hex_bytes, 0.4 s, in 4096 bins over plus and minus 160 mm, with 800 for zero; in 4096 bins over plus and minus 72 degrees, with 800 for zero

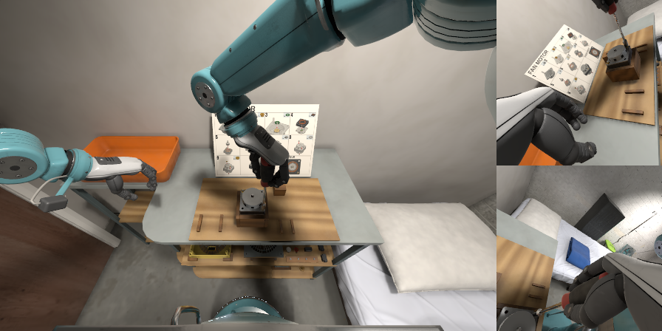R 44 312 250, -3 100 -2, 89 1 -46, 17, tips 15 29 124, 24 62 125, 7 62 124. L -287 374 255, 1 100 -1, -64 0 -76, 31, tips 15 -24 124, 24 -70 125, 6 -70 125. Base. Head 0 47. Camera 575, 0 73 68, 100 0 0

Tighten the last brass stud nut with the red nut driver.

8278057DB7FA7F07D7FA28008008007F47ED7F9800800800800800800800800800AE3800800800800800800800800800800800800800800
